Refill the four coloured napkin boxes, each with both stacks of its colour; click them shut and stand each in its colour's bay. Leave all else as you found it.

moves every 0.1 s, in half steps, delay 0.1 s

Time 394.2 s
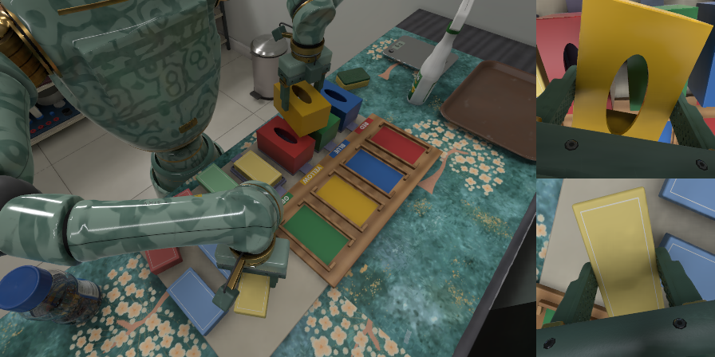C556 R491630283499599486400501509055e420567283 L518614384500600500587500549082e547562450

R474494592500444502500
R474496592502442502500e494502498
R476500593502442500500
R476504593502444500500
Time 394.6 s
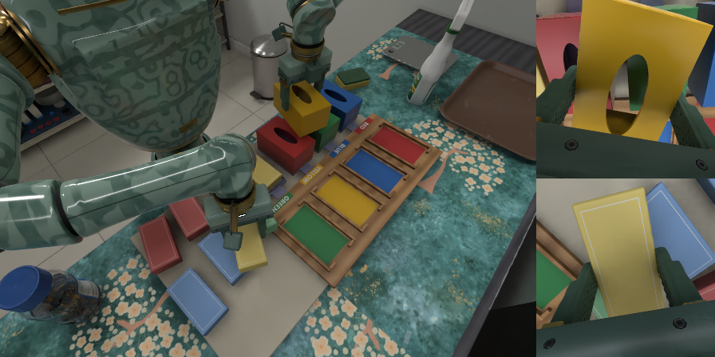C556 R486629303505599486406500467056e417565282 L518614384500600500587500549082e547562450

R476508591502446502500
R481508575500456502500
R486506553500468500500
R492502528502482500500
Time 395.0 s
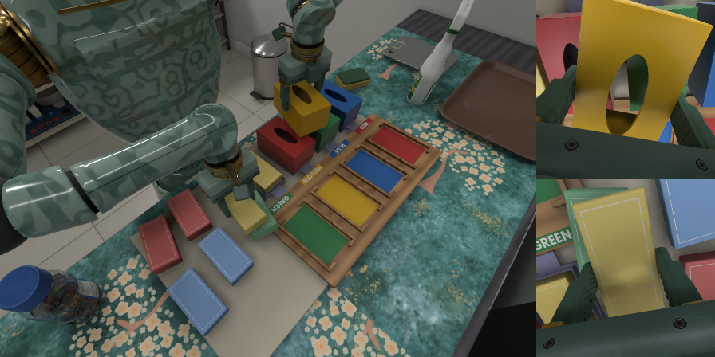C556 R481631322509599489426500433056e419566283 L518614384500600500587500549082e547562450

hold
hold
hold
R508500529
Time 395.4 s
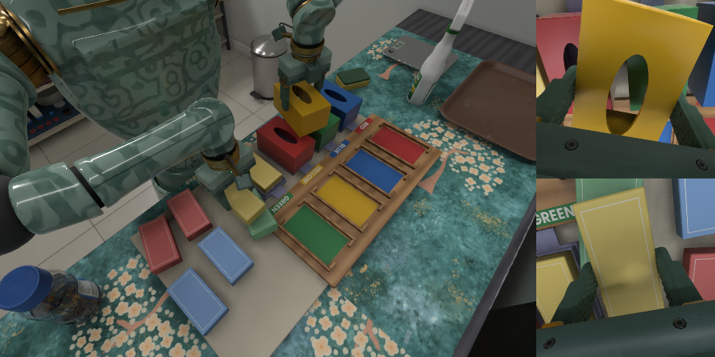C556 R480631325510599491431500427056e420566283 L518614384500600500587500549082e547562450

R518500557
R529500582
R532500596
R526502588500500498500
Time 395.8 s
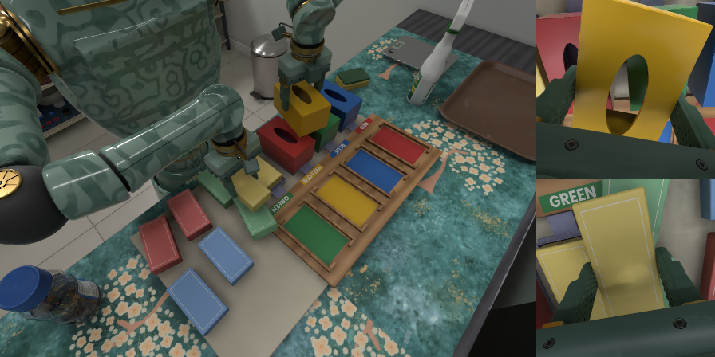C556 R484631336510599490431500428056e429567289 L518614384500600500587500549082e547561450

R521506570
R513510543
R507512522
R501514510
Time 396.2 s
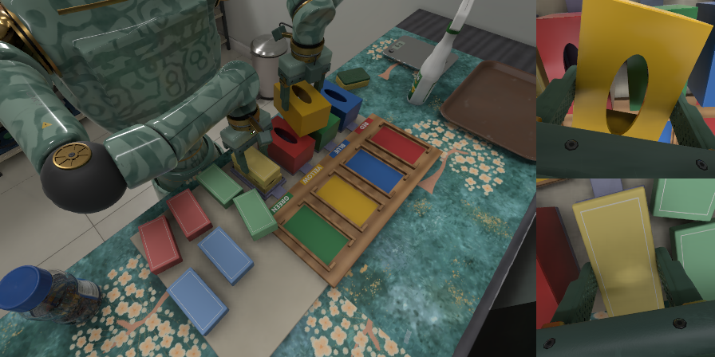C556 R488633352510599490431500428056e440569298 L518614384500600500587500549082e547561450

R500516504500500500523
R500512500
hold
R498500500
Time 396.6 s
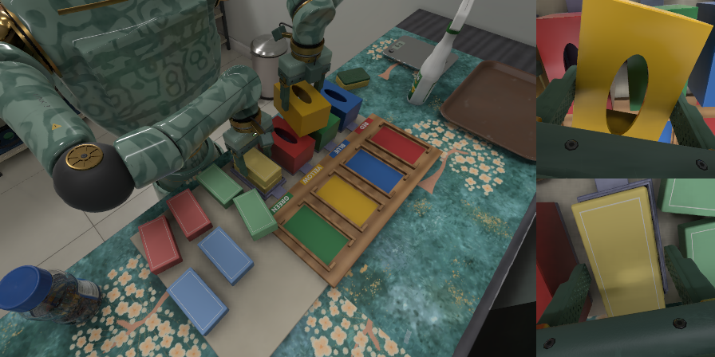C556 R489636353510599490431500428078e441571300 L518614384500600500587500549082e547562450

hold
hold
R515498485
R534498468
R547500455
